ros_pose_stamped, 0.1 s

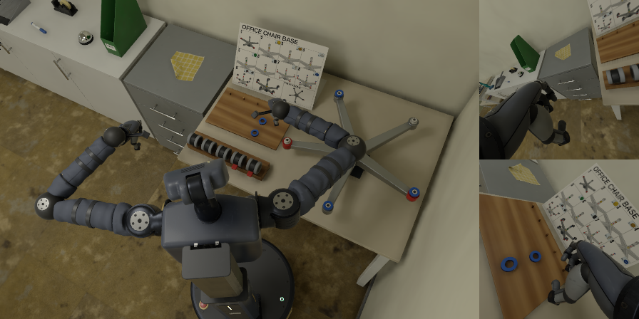R 595 -236 856, 0 -1 -100, 100 9 0, 28, tips 17 17 107, 16 76 108, 6 44 74, -10 40 66, -21 39 59. L 461 309 992, 0 0 -100, -100 4 0, 28, tips 16 -17 107, 16 -77 107, 6 -43 74, -10 -40 66, -21 -39 60. Base. Camera -367 -190 2300, 47 7 -88, -5 -99 -11
right_pose: {position: {x: 0.5950, y: -0.2355, z: 0.8560}, orientation: {x: 0.675, y: 0.738, z: -0.001, w: 0.003}}
right_gripper: {position: 0.0279}
right_thumb: {thumb_x: 0.0166, thumb_y: 0.0170, thumb_z: 0.1068}
right_index: {index_x: 0.0161, index_y: 0.0763, index_z: 0.1078}
right_middle: {middle_x: 0.0061, middle_y: 0.0436, middle_z: 0.0740}
right_ring: {ring_x: -0.0099, ring_y: 0.0400, ring_z: 0.0659}
right_little: {little_x: -0.0212, little_y: 0.0395, little_z: 0.0594}
left_pose: {position: {x: 0.4606, y: 0.3091, z: 0.9919}, orientation: {x: 0.692, y: -0.722, z: -0.002, w: 0.002}}
left_gripper: {position: 0.0278}
left_thumb: {thumb_x: 0.0157, thumb_y: -0.0173, thumb_z: 0.1068}
left_index: {index_x: 0.0162, index_y: -0.0767, index_z: 0.1072}
left_middle: {middle_x: 0.0061, middle_y: -0.0434, middle_z: 0.0744}
left_ring: {ring_x: -0.0097, ring_y: -0.0401, ring_z: 0.0658}
left_little: {little_x: -0.0214, little_y: -0.0387, little_z: 0.0596}
base: {forward: 0.0000, left: 0.0000, turn_left: 0.000}

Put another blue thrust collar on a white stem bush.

right_pose: {position: {x: 0.5817, y: -0.1802, z: 0.8354}, orientation: {x: 0.628, y: 0.778, z: 0.001, w: 0.001}}
right_gripper: {position: 0.0281}
right_thumb: {thumb_x: 0.0171, thumb_y: 0.0171, thumb_z: 0.1068}
right_index: {index_x: 0.0158, index_y: 0.0767, index_z: 0.1079}
right_middle: {middle_x: 0.0061, middle_y: 0.0436, middle_z: 0.0742}
right_ring: {ring_x: -0.0099, ring_y: 0.0399, ring_z: 0.0658}
right_little: {little_x: -0.0209, little_y: 0.0395, little_z: 0.0595}
left_pose: {position: {x: 0.4604, y: 0.3092, z: 0.9920}, orientation: {x: 0.692, y: -0.722, z: -0.001, w: 0.002}}
left_gripper: {position: 0.0280}
left_thumb: {thumb_x: 0.0149, thumb_y: -0.0164, thumb_z: 0.1068}
left_index: {index_x: 0.0163, index_y: -0.0770, index_z: 0.1076}
left_middle: {middle_x: 0.0061, middle_y: -0.0432, middle_z: 0.0737}
left_ring: {ring_x: -0.0098, ring_y: -0.0401, ring_z: 0.0659}
left_little: {little_x: -0.0212, little_y: -0.0387, little_z: 0.0597}
base: {forward: -0.0001, left: 0.0000, turn_left: 0.000}
